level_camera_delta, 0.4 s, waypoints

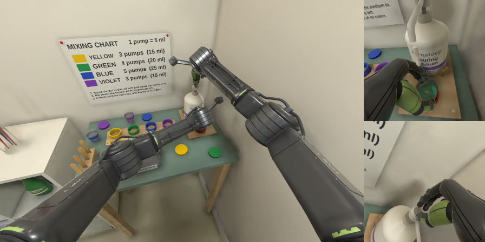R 69 349 649, 2 97 25, 15 -25 96, 9, tips 15 32 126, 23 56 126, 6 55 125, -10 41 66, -22 39 60. L 95 519 538, 38 88 28, 60 -1 -80, 43, tips 15 -16 124, 24 -74 125, 6 -73 125, -10 -43 56, -22 -42 50. Base. Head 0 43. Camera 578, 0 68 73, 100 0 0

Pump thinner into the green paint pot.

R500524499500500500492t500508498i500500500m500501500r500500500l500500499 L499502500500500500485t500487499i499505499m500505499r500500500l501500500 B500500500
